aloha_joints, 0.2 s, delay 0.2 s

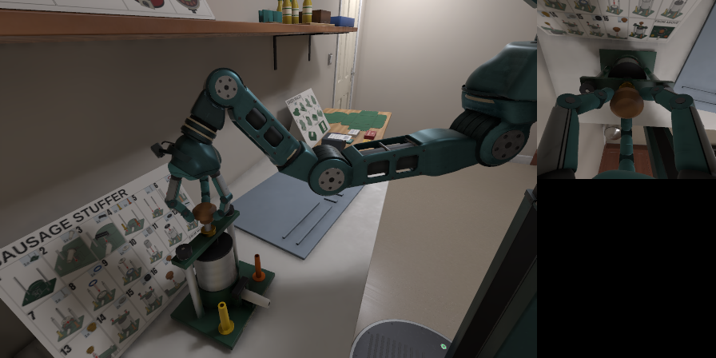R joints -32 76 64 20 -102 159, 571 348 1109, 2 1 -100, -45 -89 -2, 44, tips 0 -30 152, 26 15 152, -27 15 151. Torso joints 578. Base. Camera 238 673 1414, 42 -77 -47, -89 -46 -5
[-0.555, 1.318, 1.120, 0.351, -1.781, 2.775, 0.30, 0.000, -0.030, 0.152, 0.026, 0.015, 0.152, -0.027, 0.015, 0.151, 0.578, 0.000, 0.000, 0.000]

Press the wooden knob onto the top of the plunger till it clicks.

[-0.555, 1.317, 1.122, 0.351, -1.779, 2.775, 0.39, 0.000, -0.038, 0.152, 0.034, 0.020, 0.152, -0.035, 0.020, 0.152, 0.578, 0.000, 0.000, 0.001]
